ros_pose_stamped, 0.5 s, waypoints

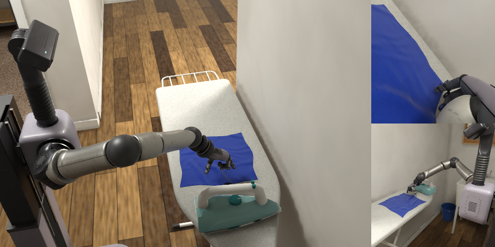R 605 -91 922, 1 0 -100, 100 0 1, 60, tips 13 -10 103, 13 89 104, 5 36 63, -8 33 59. Camera 375 -1094 1892, 9 80 -59, 99 -16 -6
pose: {position: {x: 0.6047, y: -0.0911, z: 0.9217}, orientation: {x: 0.707, y: 0.707, z: 0.003, w: 0.005}}
gripper: {position: 0.0601}
thumb: {thumb_x: 0.0126, thumb_y: -0.0101, thumb_z: 0.1034}
index: {index_x: 0.0131, index_y: 0.0890, index_z: 0.1039}
middle: {middle_x: 0.0050, middle_y: 0.0363, middle_z: 0.0629}
ring: {ring_x: -0.0083, ring_y: 0.0331, ring_z: 0.0593}

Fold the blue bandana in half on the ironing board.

pose: {position: {x: 0.6356, y: -0.0978, z: 0.9518}, orientation: {x: 0.717, y: 0.697, z: 0.005, w: 0.001}}
gripper: {position: 0.0350}
thumb: {thumb_x: 0.0127, thumb_y: 0.0077, thumb_z: 0.1045}
index: {index_x: 0.0124, index_y: 0.0686, index_z: 0.1051}
middle: {middle_x: 0.0050, middle_y: 0.0361, middle_z: 0.0625}
ring: {ring_x: -0.0084, ring_y: 0.0333, ring_z: 0.0560}
